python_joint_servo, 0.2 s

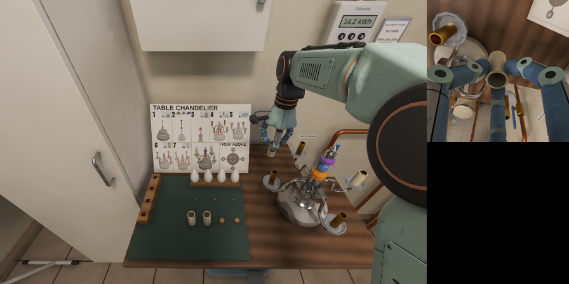R joints -1 17 79 0 75 16, 506 11 235, -1 0 -100, 97 -26 -1, 20, tips 0 -18 146, 14 8 146, -16 9 146. Torso joints 220. Base. Head 0 41. Camera 60 210 636, 75 0 -66, 0 -100 0
arm.servo_j([-0.019, 0.289, 1.374, 0.001, 1.315, 0.284])
arm.gripper.move(0.020)
arm.move_thumb(0.000, -0.018, 0.146)
arm.move_index(0.014, 0.008, 0.146)
arm.move_middle(-0.016, 0.009, 0.146)
torso.move(0.220)
base.move(0.000, 0.000, 0.000)
head.move(0.000, 0.716)

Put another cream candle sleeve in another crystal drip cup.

arm.servo_j([0.071, 0.359, 1.210, 0.016, 1.410, 0.191])
arm.gripper.move(0.005)
arm.move_thumb(0.000, -0.008, 0.141)
arm.move_index(0.002, 0.001, 0.140)
arm.move_middle(-0.003, 0.002, 0.140)
